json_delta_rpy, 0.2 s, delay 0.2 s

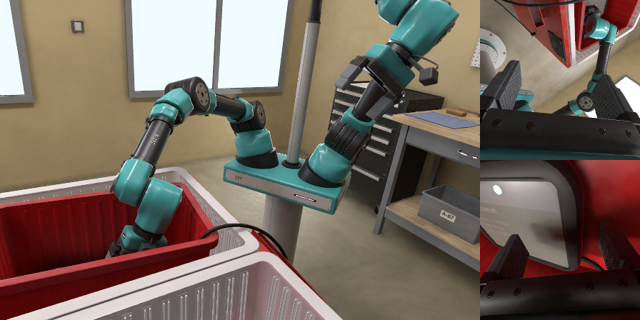R 836 -93 57, 37 -20 -91, -74 53 -42, 94. L 557 292 486, 33 -47 -82, 48 -66 57, 94. Camera 1297 385 618, -83 -40 -38, -46 88 8

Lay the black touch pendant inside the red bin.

{"right": {"position": {"x": 1.4, "y": -0.1, "z": 8.2}, "rotation": {"roll": 0.2, "pitch": -0.3, "yaw": 0.0}}}
